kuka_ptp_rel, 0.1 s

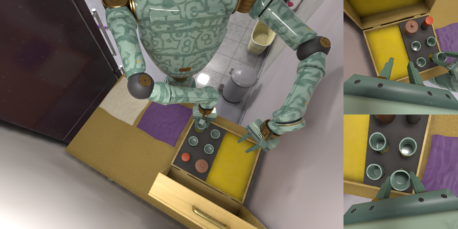R joints 81 -4 -116 86 -144 84 -90, 409 54 80, 29 -6 -95, -21 -98 0, 48. L joints 76 43 -81 85 108 -75 -5, 556 192 200, 18 -36 -91, -90 -44 -1, 38. Torso joints 409. Base. Camera 656 -112 880, -38 2 -93, 12 99 -2

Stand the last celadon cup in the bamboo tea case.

R: PTP_REL {A1 -0.23, A2 -0.12, A3 -0.12, A4 -0.24, A5 -0.11, A6 -0.13, A7 0.08}
R: GRIP(39.6)
